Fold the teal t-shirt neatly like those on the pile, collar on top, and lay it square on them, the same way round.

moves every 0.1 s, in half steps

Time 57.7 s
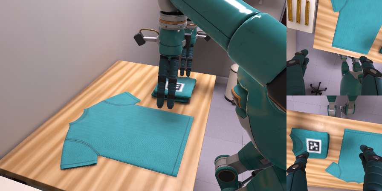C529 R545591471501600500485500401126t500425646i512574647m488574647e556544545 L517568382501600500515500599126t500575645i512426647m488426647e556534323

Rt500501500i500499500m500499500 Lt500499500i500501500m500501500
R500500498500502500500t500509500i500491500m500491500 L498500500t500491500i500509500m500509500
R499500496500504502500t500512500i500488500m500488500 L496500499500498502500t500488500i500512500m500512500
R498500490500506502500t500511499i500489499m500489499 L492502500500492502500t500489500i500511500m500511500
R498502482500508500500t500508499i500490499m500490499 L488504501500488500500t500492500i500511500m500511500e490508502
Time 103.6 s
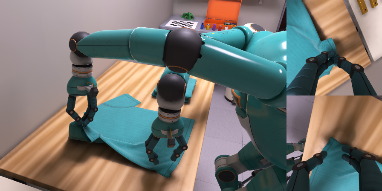C529 R522629381500600500401500489033t500475644i512526646m488526646e548566452 L456611402493598482419484443000t500506646i512495647m488494647e523542374

R500496500500458500500t500506499i500495499m500495499
R500498500500458500500t500500501i500499500m500500501
R499498502500458500500t500498501i500500501e500492498
R499498502500458500500i500501501
R498498500500458502500
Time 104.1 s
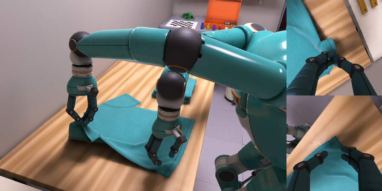C529 R521628382500600500413500450033t500475645i512525647m488525647e548565452 L456611402493598482420484443000t500506646i512495647m488494647e523541374

R500500500500460500500
R500498500500462500500
R500500502500462500500
R500500502500462500500
R498500500500462500500
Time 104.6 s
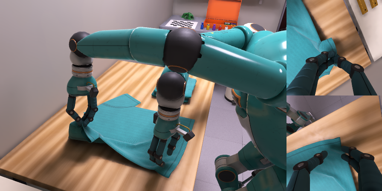C529 R521628382500600500437500422034t500474646i512525647m488525647e548566453 L456611402493598482419484443000t500506646i512495647m488494647e523541374

R498500500500464500500
R500502500500464500500
R500502502500464502500
R499502502502464501500
R498502500502464500500
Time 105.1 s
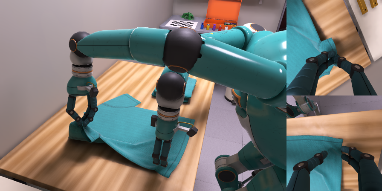C529 R521628382500600500467500406034t500474646i512525647m488525647e547567453 L456611402493598482419484443000t500506646i512495647m488494647e523541374

R500502500500464500500
R500502500500464500500e500494500
R498502500500466500500
R498502500500466500500
R500502500500466500500
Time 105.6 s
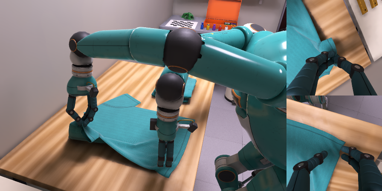C529 R521629382500600500500500400034t500474646i512525647m488525647e548567453 L456611402493598482420484443000t500506646i512495647m488494647e523541374

R498502500500468500500
R500504500500468500500
R500504500500468500500
R500502500500470500500
R498502500500472500500
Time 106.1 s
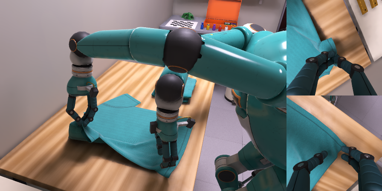C529 R521629382500600500529500404034t500474646i512525647m488525647e547568453 L456611402493598482420484443000t500506646i512495647m488494647e523541374

R498504500500474500500
R500506500500474500500
R500506500500476500500
R500504500500480500500
R500504500500484500500
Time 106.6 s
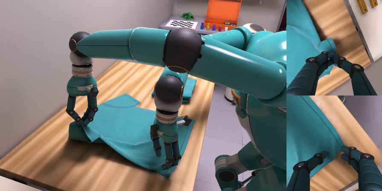C529 R521631382501600500549500413034t500474646i512525647m488525647e547569453 L456611402493598482420484443000t500506646i512495647m488494647e523542374

R500504500500490500500
R500502500500494502500
R500500500500496502500
R500500500500498500500
hold
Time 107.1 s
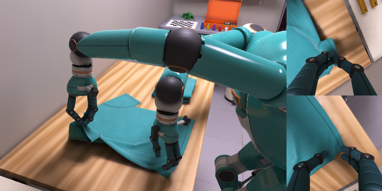C529 R521631382500600500553500415034t500474646i512525647m488525647e547569453 L456611402493598482419484443000t500506646i512495647m488494647e523542374

R500500500
hold
R500504502500498500500
R502510501500496500500
R502516501500494500500
R502518501500494500500
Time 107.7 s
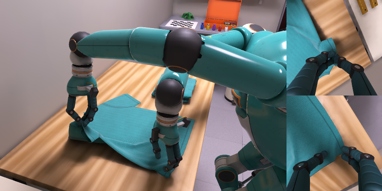C529 R521634383500600500556500417034t500474646i512525647m488525647e547570453 L456611402493598482419484443000t500506646i512495647m488494647e523541374

R502518501500496500500e499502502
R500516502500498500500
R500514500
R500514500
R500510500
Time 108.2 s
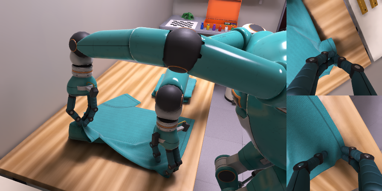C529 R521637383500600500557500418033t500474646i512525647m488525647e547572454 L456611402493598482420484443000t500506646i512495647m488494647e523542374

R500506500
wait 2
Rt500505500i500495500m500495500
R499506502
R497506505t500505500i500495500m500495500
Rt500505500i500495500m500495500
R497506503t500505500i500495500m500495500
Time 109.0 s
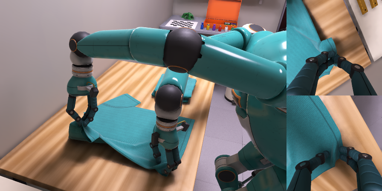C529 R521637383500600500557500418023t500480645i512519646m488520647e547572454 L456611402493598482420484443000t500506646i512495647m488494647e523542374

Rt500505500m500495500
R497504503t500505500i500496500m500495500
R497504505t500505500i500496500m500495500
Rt500505500i500496500m500495500
R499504502t500505500i500496500m500495500
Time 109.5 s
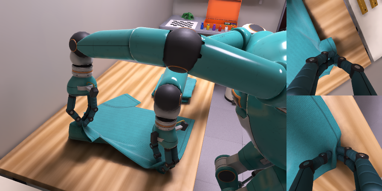C529 R520637384500600500557500418009t500487645i512513646m488512646e546572455 L456611402493598482419484443000t500506646i512495647m488494647e523542374

R499504502t500505500i500496500m500495500
R499506504t500505500i500496500m500495500
R497506505t500505500i500496500m500495500
Rt500503500i500496500m500495500
Rt500500499i500495500m500499500
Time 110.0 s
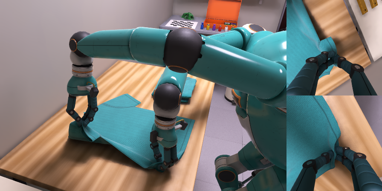C529 R520637385500600500557500418001t500491646i512510647m488509648e546572456 L456611402493598482420484443000t500506646i512495647m488494647e523541374

Rt500500499i500494500
Ri500494499m500499499
R499506502i500494499
Rt500505498i500497498m500496498
Rt500510496i500493497m500491497
Rt500515493i500489495m500487495
Rt500516492i500488494m500487494
hold
hold
Ri500488495
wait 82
R500504500
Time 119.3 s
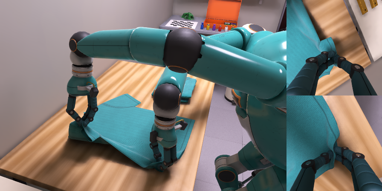C529 R520637385500600500557500418000t500490645i512507646m488508647e546572456 L456611402493598482420484443000t500506646i512495648m488494647e523542374

R500500500500504500500 L500500500
R502498501498506500500 L500498500
R502496501498506500500 L500496502498500500500
R502492501496510501500
R504490501496512501500 L503498503498500500500
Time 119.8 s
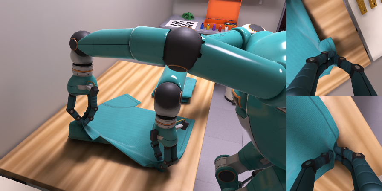C529 R520636385500600498553499415000t500490645i512507647m488508647e545571458 L456610403493598481419483443000t500506646i512495648m488494647e523541375

R504490501496514501500 L503498503498500500500
R504490501494516501500 L501498506496500501500
R505488503494518501500 L502496508496500501500
R505490505494520499500 L502496510496500501500
R505490505492522500500 L505498511496500501500
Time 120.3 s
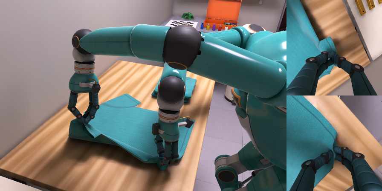C529 R522634385498600493538495408000t500490645i512507647m488508646e542570462 L457609404493597478420481444000t500506646i512495648m488494647e523540377

R505492505492524500500t500515493 L505500511497500503500
R503494505492524500500e490492527 L505500511497500503500
R506494509490526500500 L505500513494500501500
R505492511490530500500 L506502515494500501500
R505494513490532500500 L507500519494500501500
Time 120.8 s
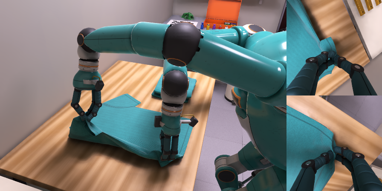C529 R523631387495599486515486402000t500491645i512507647m488508646e539568470 L458609408491596474420477445000t500506646i512495648m488494647e523540380

R508496515487534499500 L509502520494500501500
R508496517487536499500 L509502520494500501500
R506496517485536499500e490490537 L509504522494500501500
R508496517487536499500e493490539 L508504525493500504500
R506498515487534497500 L508504525493500504500
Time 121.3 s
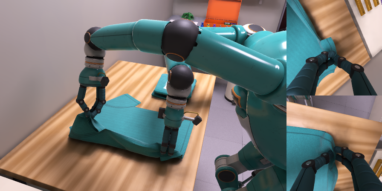C529 R524630391488597477482475405000t500491645i512507647m488508646e536567481 L460610413489594468421472446000t500506646i512495648m488494647e523539385

R505500513487532497500 L510506524494500501500
R505502511487530497500m500488495 L510508524494500501500
R504502509487528497500 L508512525494500501500
R505502511487526497500 L508516525495500503500
R505502511487526497500 L510520524493500504500
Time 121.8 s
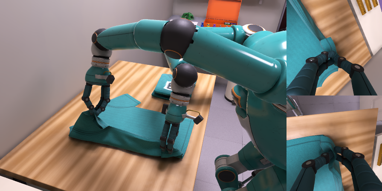C529 R526630394483593469456465418000t500491645i512507647m488507646e535569488 L462613420487592463421467448000t500506646i512495648m488494647e523541392

R502504510487526497500 L510524526492500502500
R502504508486524495500 L508524527494500501500
R504504509486524495500 L510526524494500501500
R504504509486524495500 L510526526493500504500
R504504507488524495500e500508516 L508524527493500504500
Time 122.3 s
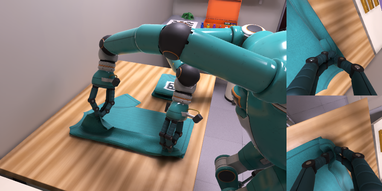C529 R526631397479590461437457435000t500491645i512507647m488507646e534573495 L465619427485589457422462450000t500506646i512495648m488494647e523545400

R502504508488524495500 L508524527494500501500
R502502508488524493500 L510522524494500501500
R504504509486524493500 L510522526493500504500
R504504509486522493500 L511522528493500504500
R502504508488522493500 L508522527494500501500
